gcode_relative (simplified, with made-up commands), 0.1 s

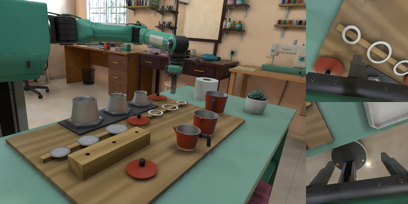R 380 -196 267, 1 0 -100, 0 -100 0, 110. L 456 581 84, -1 -1 -100, 53 -85 1, 0. Base. Camera 1099 -144 337, -69 65 -31, 67 74 6

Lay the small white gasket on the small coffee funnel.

T2 G91 G1 X6.1 Y11.3 Z-5.8 A-0.1 B0.0 C0.0 S0.0
